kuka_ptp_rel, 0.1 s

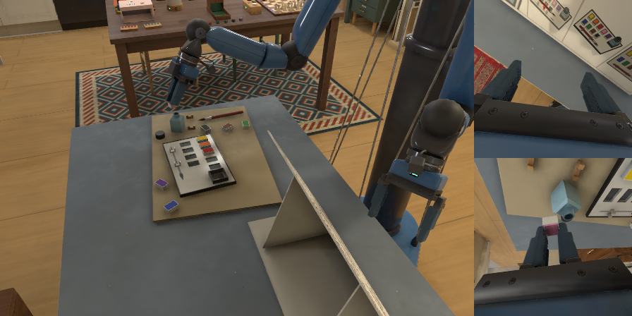R joints 22 17 98 12 -88 -23, 604 -380 927, 50 3 -87, -6 100 0, 20. L joints 21 -9 130 0 -91 167, 435 352 929, 47 18 -87, 17 -98 -11, 94. Torso joints 690. Base. Camera 981 619 1505, -41 -67 -62, -85 53 -1

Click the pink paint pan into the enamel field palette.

R: PTP_REL {A1 -3.20, A2 -0.94, A3 2.39, A4 -2.34, A5 -0.63, A6 4.42}
R: GRIP(0.0)
